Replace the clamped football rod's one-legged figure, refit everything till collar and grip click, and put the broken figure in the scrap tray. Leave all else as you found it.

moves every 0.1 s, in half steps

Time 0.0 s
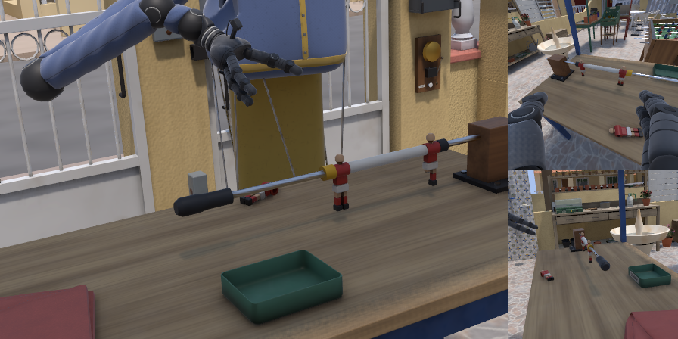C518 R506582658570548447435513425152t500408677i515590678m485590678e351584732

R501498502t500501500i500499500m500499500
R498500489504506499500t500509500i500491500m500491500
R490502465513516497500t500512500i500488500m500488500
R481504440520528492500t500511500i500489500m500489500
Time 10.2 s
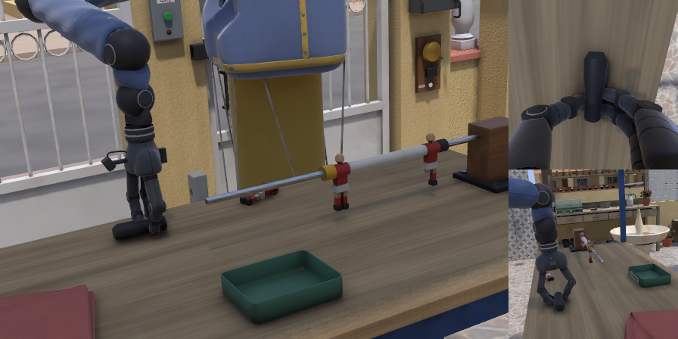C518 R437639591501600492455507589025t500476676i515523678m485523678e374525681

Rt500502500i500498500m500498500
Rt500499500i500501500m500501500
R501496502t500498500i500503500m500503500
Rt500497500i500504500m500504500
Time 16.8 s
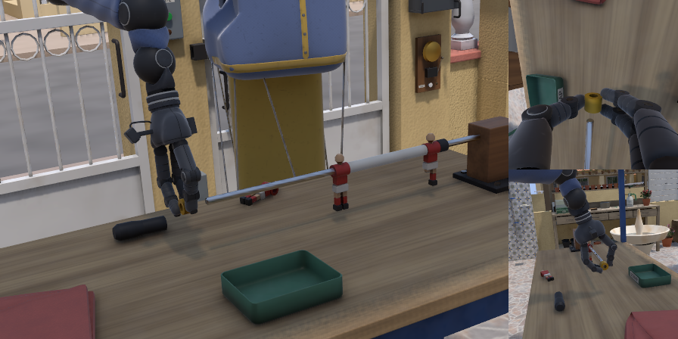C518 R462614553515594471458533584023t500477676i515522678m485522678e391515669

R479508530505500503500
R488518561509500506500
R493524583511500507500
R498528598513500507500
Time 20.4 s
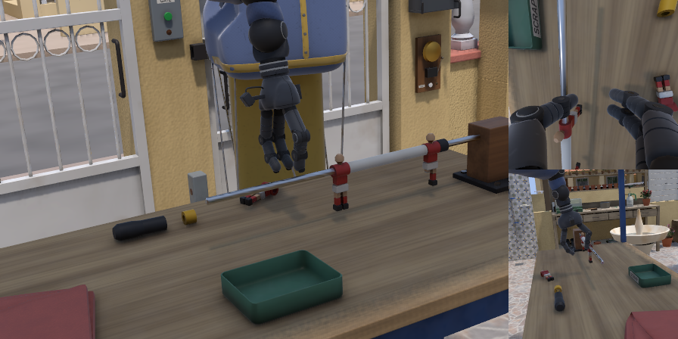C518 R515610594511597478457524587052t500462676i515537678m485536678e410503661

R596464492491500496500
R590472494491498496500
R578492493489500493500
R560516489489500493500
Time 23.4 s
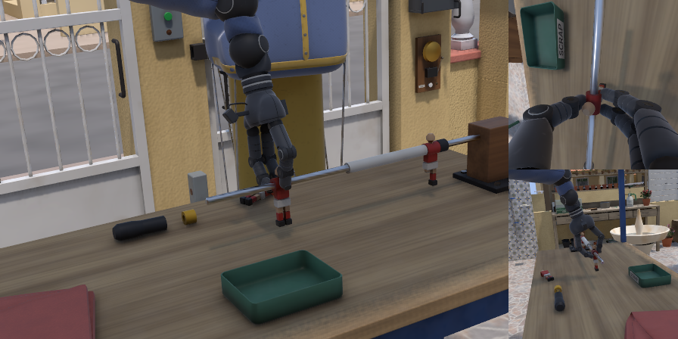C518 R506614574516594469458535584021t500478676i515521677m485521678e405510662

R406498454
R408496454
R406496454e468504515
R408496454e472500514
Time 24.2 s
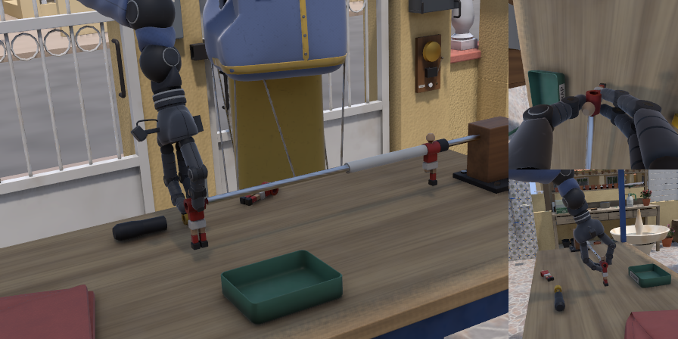C518 R463614553516594469458535584021t500478676i515521677m485521678e391510669

R472496487
hold
hold
hold
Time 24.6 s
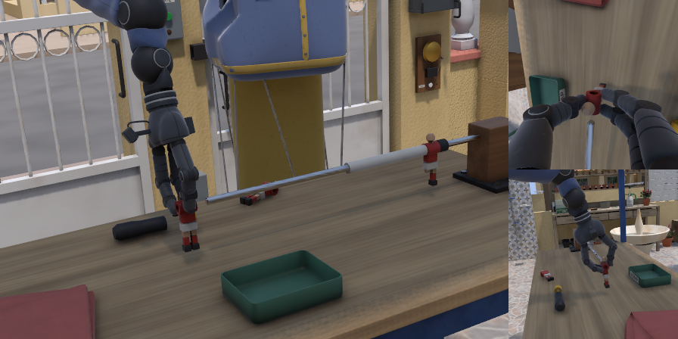C518 R461614552516594469458535584021t500478676i515521677m485521678e391510670

hold
R499498479
R496500454502500500500
R495502431
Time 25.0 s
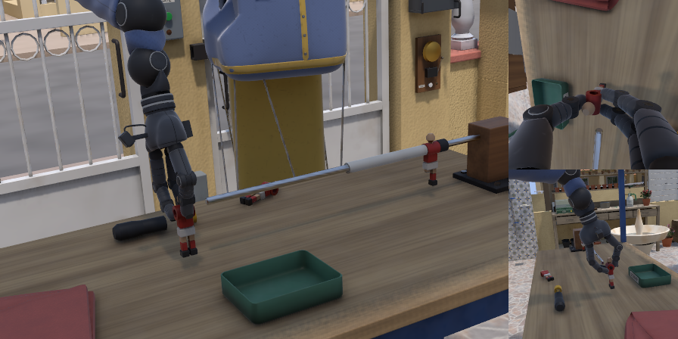C518 R460614547516594470458534584021t500478676i515521677m485521678e395511667

R493504416503500503500
R492504420503500503500
R493504431501500502500
R495512452500500502500
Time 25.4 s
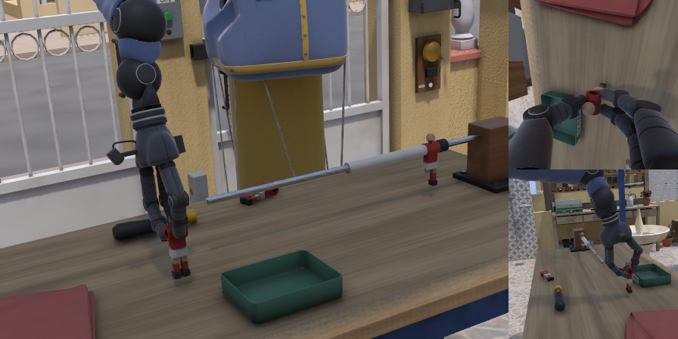C518 R458616529516595473457531585021t500478676i515521677m485521678e416514658

R497520470500500502500
R497522487
R500514498500500502500
R501506502
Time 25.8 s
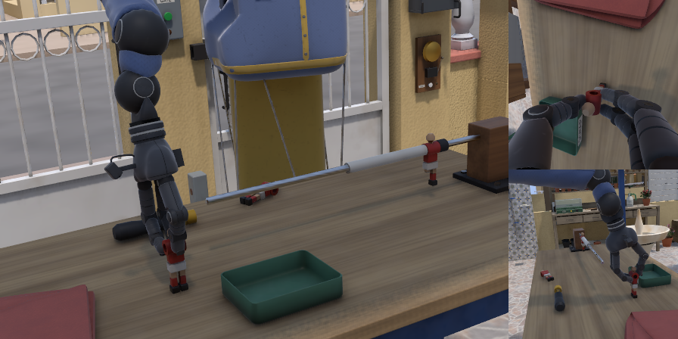C518 R458621525515595474457530585021t500478676i515521677m485521678e426518655

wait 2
Rt500513495i500490497m500489496
Rt500504499i500496499m500496499
Rt500499500i500501500m500501500
Rt500498500i500502500m500502500
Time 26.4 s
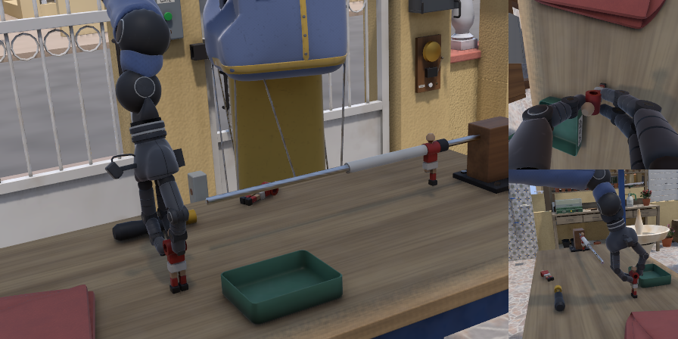C518 R458621525515595474457530585023t500476676i515521678m485521678e426518655

Rt500497500i500504500m500504500
Rt500496500i500504500m500504500
Rt500490500i500510500m500511500
hold
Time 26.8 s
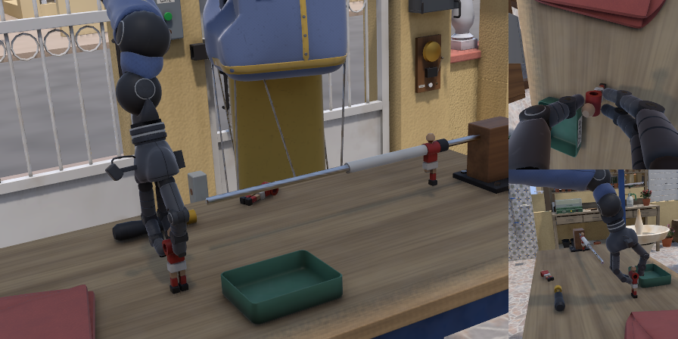C518 R458622524515595474457530585033t500471676i515527678m485527678e426518655

hold
Rt500497500i500503500
R503492505
R504472511
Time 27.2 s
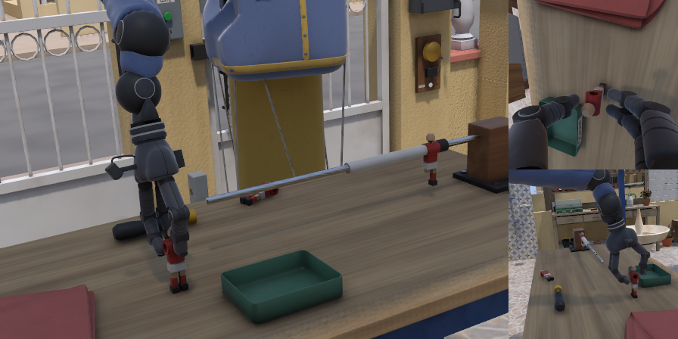C518 R458621525515595474457530585046t500465676i515533678m485534678e426518655

R508450518
R524446530
R546456541
R566468550500500500500
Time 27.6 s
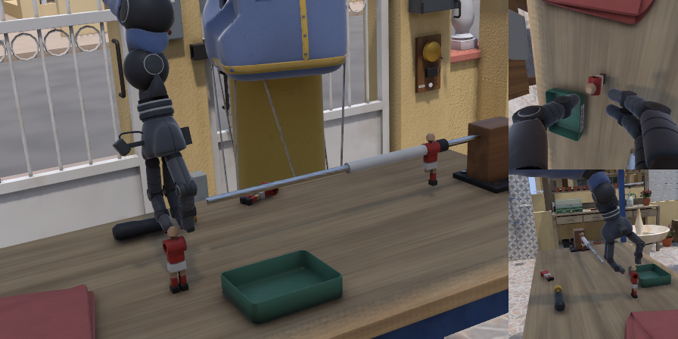C518 R463612530515595473457531585047t500465676i515533678m485534678e418511657

R581472558
R588476563500500500500
R587474565e495486503
R587474565e502488500
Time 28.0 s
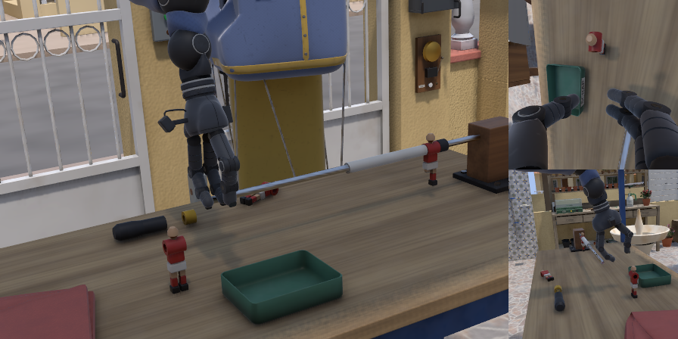C518 R481607543514595472457531585047t500465676i515533678m485534678e413507660

R588474563500500498500e506488499
R588478563e513492497
R587480565
R589482566500500500500
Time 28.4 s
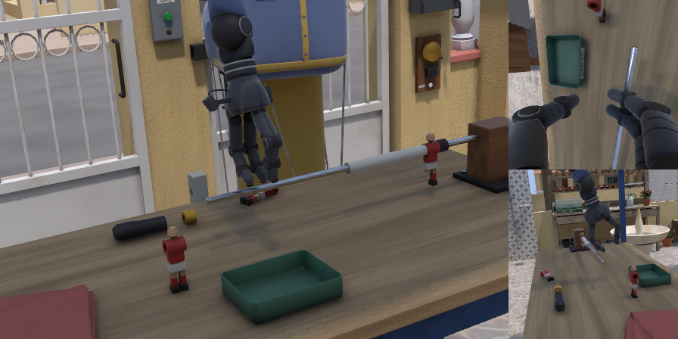C518 R500602557515595472457532585047t500465676i515533678m485534678e414504660

R587484565
R587486567
R587488567500498498500
R587494567
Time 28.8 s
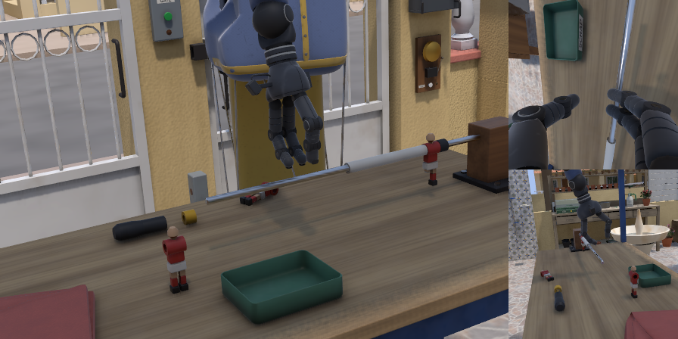C518 R520600571515594471457533584047t500465676i515533678m485534678e419503658

R587496569500500500500e540500489
R589498570e546498488
R587500569500500500500e546504488
R585504569e552504487
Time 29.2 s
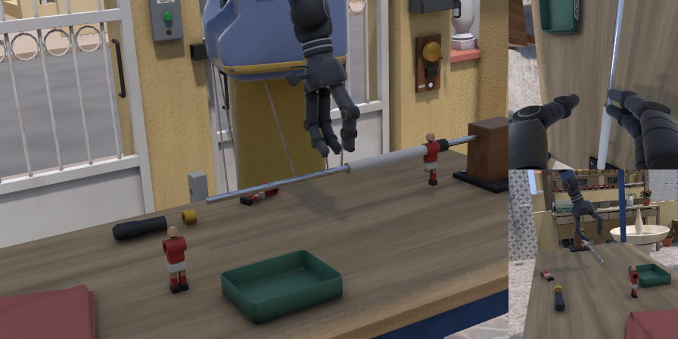C518 R538600586515594470458534584047t500465676i515533678m485534678e428502656

R587504569500500500500
R587504569498500500500
R585506569
R581506566
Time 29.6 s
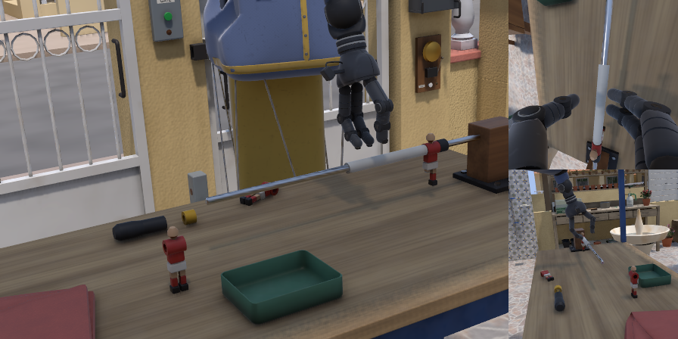C518 R557602601515594469458535584047t500465676i515533678m485534678e441502653

R575510558
R566524544
R555542527498500500500
R535548508
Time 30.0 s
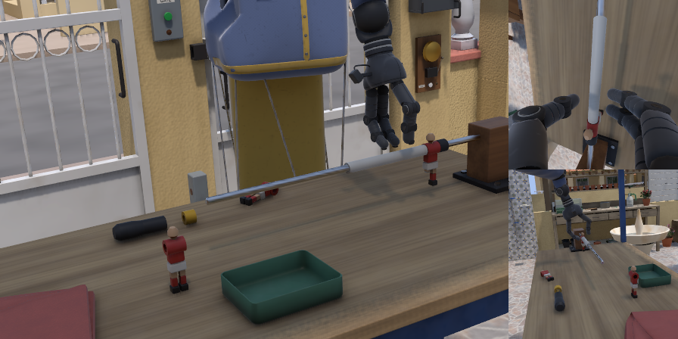C518 R571606609515594469458535584047t500465676i515533678m485534678e454506652

R517542496
R507524496
hold
hold
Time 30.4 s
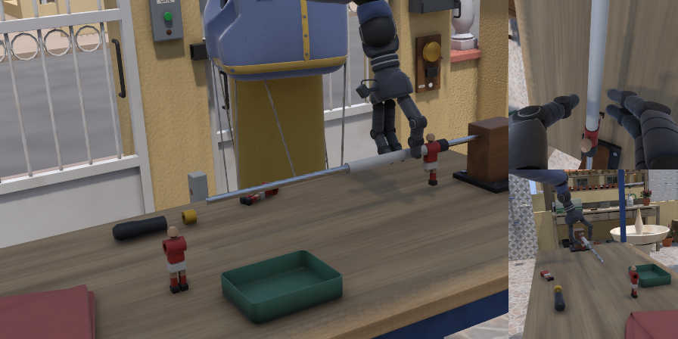C518 R574614609516594468458535584047t500465676i515533678m485534678e457510651

hold
hold
hold
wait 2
R500498502
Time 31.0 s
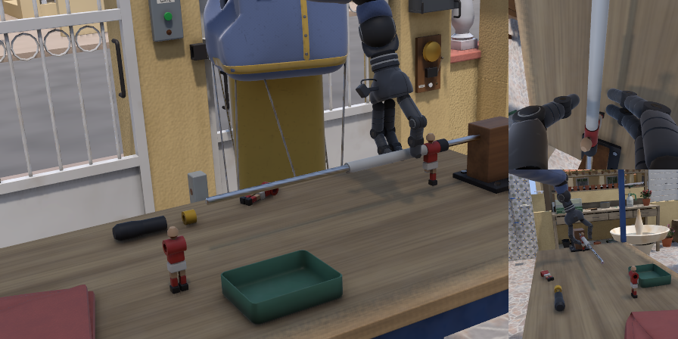C518 R574614609516594468458535584047t500465676i515533678m485534678e456510651

hold
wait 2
Rt500508500i500493500m500492500
Rt500511500i500489500m500488500
Rt500512500i500489500m500488500
